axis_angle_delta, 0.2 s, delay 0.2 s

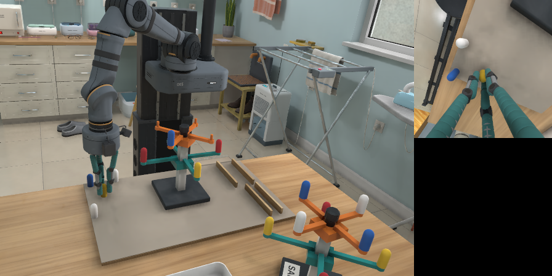R 414 -349 860, 0 0 -100, 34 94 0, 18. Base. Camera 1320 -473 1467, -81 40 -43, 41 91 9

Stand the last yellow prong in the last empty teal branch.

position: -0.9 1.1 5.2; gripper: 0.9
base: 0.0 0.0 0.0
